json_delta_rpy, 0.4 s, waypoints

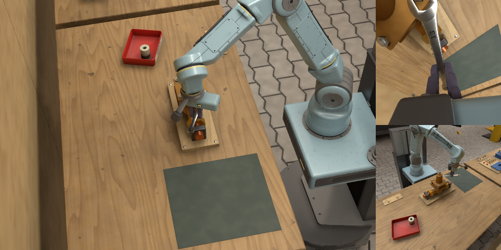R 531 69 152, -2 -2 -100, -88 47 1, 12. Base. Camera 692 1210 1480, -8 -64 -77, -98 18 -5

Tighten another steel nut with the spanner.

{"arm": {"position": {"x": 2.6, "y": 15.9, "z": 2.4}, "rotation": {"roll": 0.0, "pitch": 0.0, "yaw": 0.4}, "grip": 0.00}, "base": {"forward": -0.1, "left": 0.6, "turn_left": 0.0}}
